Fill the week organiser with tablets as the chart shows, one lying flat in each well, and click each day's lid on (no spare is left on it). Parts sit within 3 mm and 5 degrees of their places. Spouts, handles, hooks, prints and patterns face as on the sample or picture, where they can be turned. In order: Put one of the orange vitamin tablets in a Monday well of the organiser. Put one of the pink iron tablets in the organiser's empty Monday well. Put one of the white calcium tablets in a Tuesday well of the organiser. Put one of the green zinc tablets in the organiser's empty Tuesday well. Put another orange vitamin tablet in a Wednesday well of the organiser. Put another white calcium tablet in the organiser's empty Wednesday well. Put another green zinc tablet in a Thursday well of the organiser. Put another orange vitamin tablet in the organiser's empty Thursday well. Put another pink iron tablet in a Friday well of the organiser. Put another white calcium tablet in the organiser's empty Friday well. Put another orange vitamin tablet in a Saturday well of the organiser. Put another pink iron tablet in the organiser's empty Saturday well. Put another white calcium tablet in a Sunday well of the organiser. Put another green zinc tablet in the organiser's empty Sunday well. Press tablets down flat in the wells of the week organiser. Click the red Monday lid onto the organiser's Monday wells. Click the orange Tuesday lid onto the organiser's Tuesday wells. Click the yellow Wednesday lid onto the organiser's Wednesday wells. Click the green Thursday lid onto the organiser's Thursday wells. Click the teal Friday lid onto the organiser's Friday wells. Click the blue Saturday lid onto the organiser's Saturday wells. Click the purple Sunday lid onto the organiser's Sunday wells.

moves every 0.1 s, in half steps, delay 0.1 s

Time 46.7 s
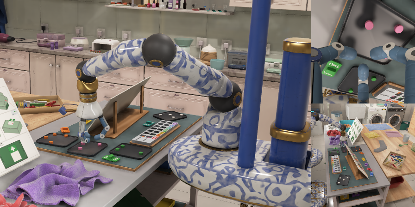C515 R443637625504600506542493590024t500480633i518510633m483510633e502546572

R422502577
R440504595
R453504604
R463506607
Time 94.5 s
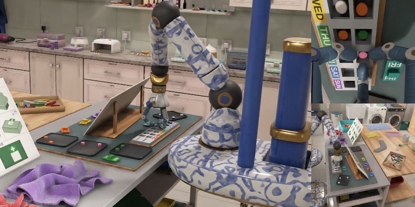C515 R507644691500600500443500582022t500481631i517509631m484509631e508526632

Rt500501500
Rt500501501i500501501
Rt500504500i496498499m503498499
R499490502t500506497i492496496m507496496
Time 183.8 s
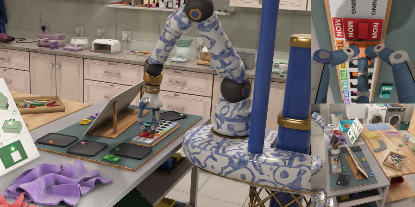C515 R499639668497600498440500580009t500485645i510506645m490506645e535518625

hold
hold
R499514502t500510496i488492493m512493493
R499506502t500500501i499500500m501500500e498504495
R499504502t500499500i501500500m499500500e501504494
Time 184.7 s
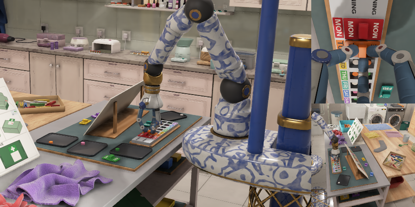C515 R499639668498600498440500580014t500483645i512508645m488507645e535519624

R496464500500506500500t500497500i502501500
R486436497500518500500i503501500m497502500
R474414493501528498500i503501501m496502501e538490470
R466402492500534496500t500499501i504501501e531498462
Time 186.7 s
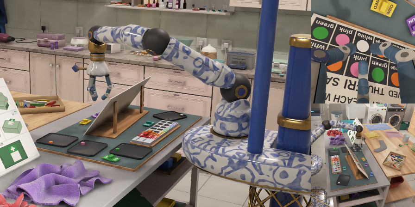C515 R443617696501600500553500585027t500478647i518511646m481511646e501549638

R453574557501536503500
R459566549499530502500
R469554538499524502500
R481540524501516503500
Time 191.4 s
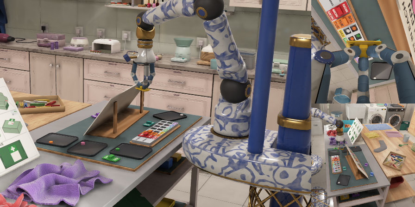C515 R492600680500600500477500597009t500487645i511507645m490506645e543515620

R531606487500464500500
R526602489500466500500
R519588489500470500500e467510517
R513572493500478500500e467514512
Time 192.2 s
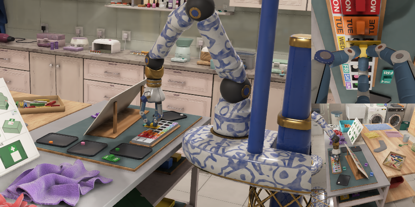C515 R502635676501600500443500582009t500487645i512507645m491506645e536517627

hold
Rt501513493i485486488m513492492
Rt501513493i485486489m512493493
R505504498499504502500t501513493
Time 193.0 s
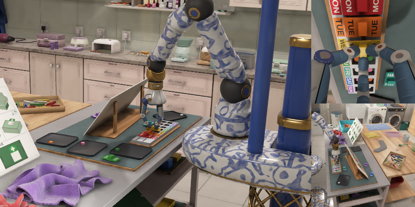C515 R503637676500600500446500584010t500486646i512506645m491506645e535518627

R500508500
R500506500
R500506500
R500508500t501514492m511493493
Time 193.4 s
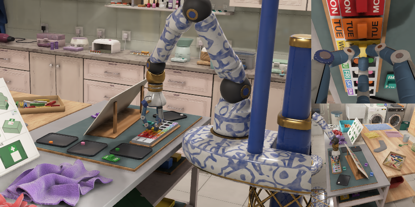C515 R503639676500600500446500584010t500486646i512506645m491506645e534518628

R500510500t501516491i483485487m513491491
R500514500t501518490i480484484m516490489
R500516500t501520489i478483483m518489488
R500518500t500519489i477488484m522487483
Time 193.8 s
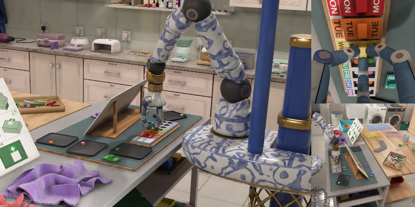C515 R503639676500600500446500584009t500486645i512506645m491506645e533518628

R498520499m522487484
R498520499
hold
hold
R500512500t500509495i488493493m511493493
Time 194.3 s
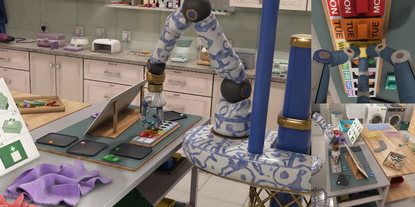C515 R503640676500600500446500584009t500487644i512506644m491506644e533519628

R500506500t500500501i499500500m501500500
R500502500t500499500i501500500m499500500
R500500500t500498500i501501500m499501500
Rt500498500i501501500m498501500
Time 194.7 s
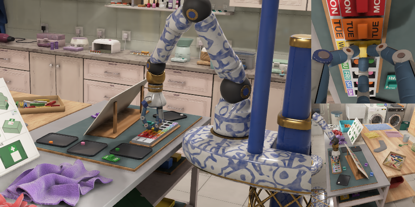C515 R503639676500600500446500584013t500484645i514507645m490507645e533519628

R498498499t500498500i502501500m498501500
R499482497t500497500i502501500m498501500
R496466491e524488483
R481464463m496502500
R462470433501502498500t500498501i502501501m495503501
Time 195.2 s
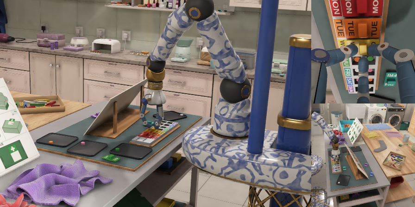C515 R503637675500600500446500584017t500482645i515508645m488508645e536517627

R450482414i503502502m495502502
R447492405500502500500t500498501e510516442
R447498403500502500500t500498501m498501501
R445500402500502500500
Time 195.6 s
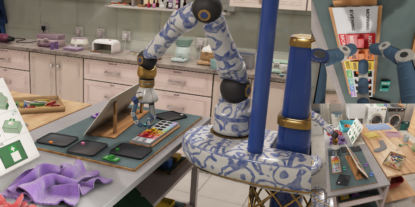C515 R493631658500600500447500585025t500480646i518510646m482510646e541518616

R445502402i501501500
R445502402497502501500
R445500402497504501500m499500500e495534453
R446500405
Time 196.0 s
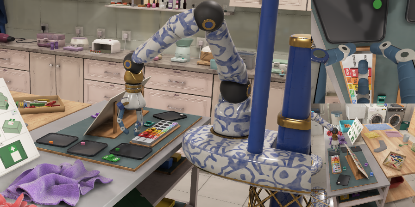C515 R481631637501600501448500585027t500478647i519511646m482511647e541524605

R446504405499502502500
R448504413
R456508423
R466514440497502501500
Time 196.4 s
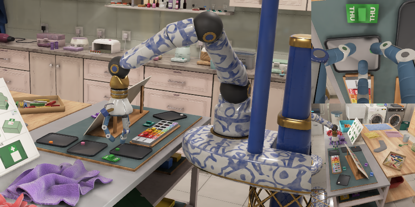C515 R470632617500600501449500586028t500478647i519511646m481511647e539532596

R478520464e486528479
R490520484e491520486
R497512496e496508495
R499504502500500500500e497500501
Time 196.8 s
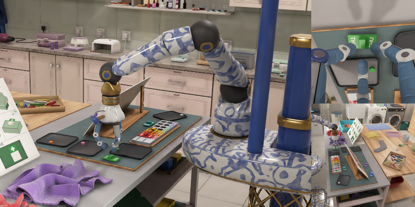C515 R465636607500600500450500587028t500478647i519511646m481511647e536537592

R499500502
hold
R500502500
R503510499
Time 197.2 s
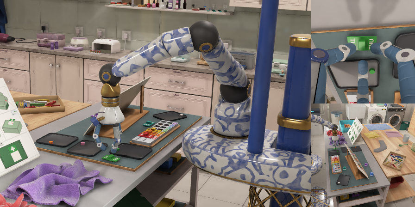C515 R465636607500600500450500587028t500478647i519511646m481511647e535538592

R503522499
R503526499
R502526501500498500500
R500520500
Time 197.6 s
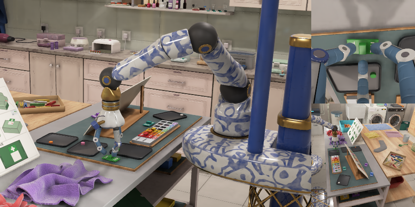C515 R465640607500600500450500587028t500478647i519511646m481511647e534539591

R500512500
hold
R503504499
Ri501500501
hold
Rt500502500i499499501m502499500
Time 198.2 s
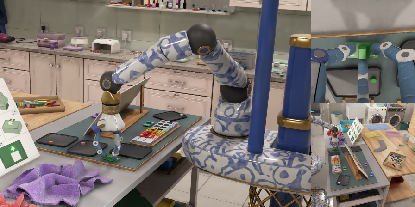C515 R465643607500600500449500586027t500478646i519511646m481511647e534540591

R500502500t500505500i497498501m504498500
R500500500m504498500
Rt500505500i496498500m505498500
R503502499t500499500i495497500m504498500
Ri496497500m505497500
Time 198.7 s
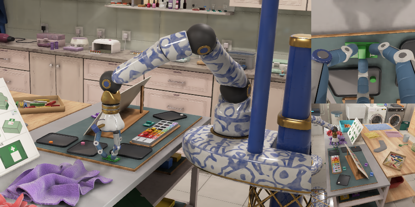C515 R465642607500600500449500586020t500482647i516510647m485509647e534540591

R502498501i496497500m500500499
R503484499i496497500
R502466501i495497500
R509446518i495497500
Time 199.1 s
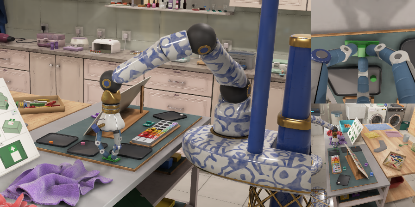C515 R465641607500600500449500586016t500481647i512506647m486508646e534539591

R519436537500498500500t500505498i495497497m504498498e527462521
R533450562t500513494i487492491m514492493e527458525
R544474581500498500500t500521489i480487483m522487485e521460533
R547490592500498500500t500521488i480485482m521488485e514462539
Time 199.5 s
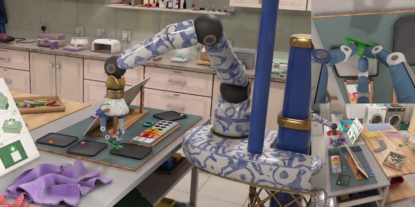C515 R469630615500600500449500586010t500482646i506506646m490506644e539531596

R548496594t500513493i480490485m518491488e510466541
R547498592501498498500t500493504i504503504m495505505e507470539
R532500557501498498500t500496504i501502504m497504505
R511500522i500501503m499503504
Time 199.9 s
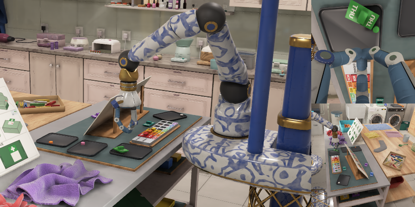C515 R479629634500600499448500585000t500490643i504501644m492502643e542524605

Rt500502502i498499501m502500502
R500500500500500500500t500504501i498499500m504498500
Rt500501501i502502500m501500500
R496502491500504500500t500494499i510506499m494504499
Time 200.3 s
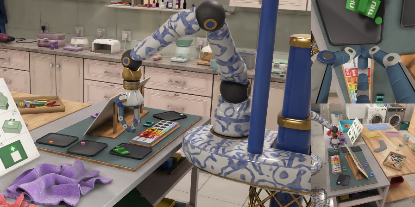C515 R481629637500600500447500585003t500488647i505502647m491505647e542523606

R489506478500510500500t500489499i513508499m489507499
R480510460500518500500
R472514445501526498500
R473518443503528499500
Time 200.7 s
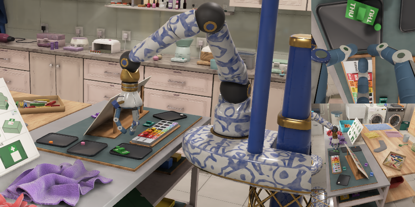C515 R478630632500600499453501588023t500480646i516509646m483510646e541525603

R477522452502526501500
R486522470499520502500
R493520487499512502500
R497514496500506500500
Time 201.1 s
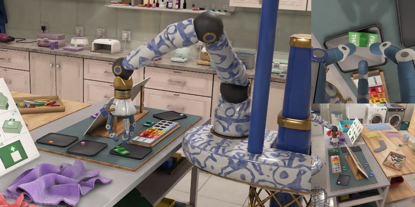C515 R474634622500600500470500596028t500478646i519511646m481511646e539531596

hold
hold
hold
R502510501500504500500e496508494
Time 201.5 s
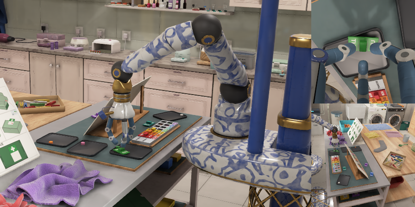C515 R473636622500600500473500596028t500478646i519511646m481511646e538533595

R502520501500506500500e491514491
R500524500500506500500e490512493
R500520500e491510495
R499516502e493508496
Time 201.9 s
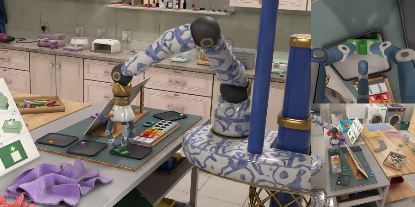C515 R473639622500600500476500597028t500478646i519511646m481511646e537535594

R500510500
R502506501
Ri499500500m501499500
R500504500500500500500t500503499i495497498m506496498
